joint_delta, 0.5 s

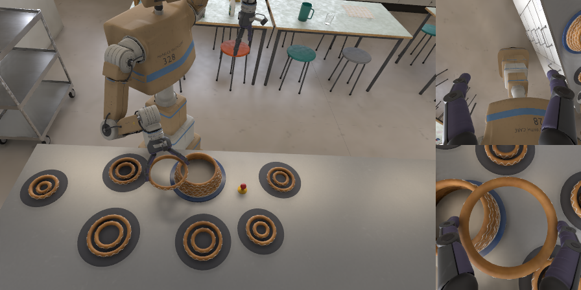R joints 3 32 5 132 41 -110 87, 373 -486 116, 49 -30 -82, -52 -85 0, 126, tips 0 -86 139, 0 87 138. L joints 155 -16 -146 62 -41 86 -95, 399 71 412, 1 0 -100, 0 -100 0, 126, tips 0 75 146, 0 -74 147. Torso joints 578. Base. Camera 762 -926 994, -25 59 -77, 88 47 8

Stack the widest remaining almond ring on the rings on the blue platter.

R623406380416458543442500t500511504i500480508 L501500501501499500501500 B500500500
